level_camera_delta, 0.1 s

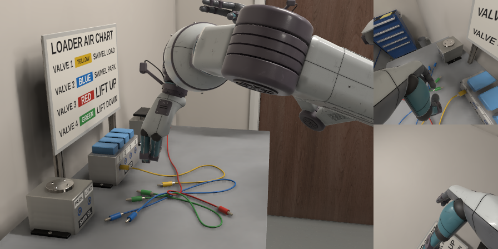R 101 39 1356, -83 -13 -55, -51 -23 83, 119, tips 21 -14 152, 30 130 154, 6 130 155. L -93 393 997, -16 95 28, 21 -25 95, 7, tips 24 -39 133, 26 -78 135, 9 -54 93. Camera 488, 0 30 96, 100 0 0

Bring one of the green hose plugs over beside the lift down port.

R500500500 L505514483487508507499t500500499i500500500m500500500
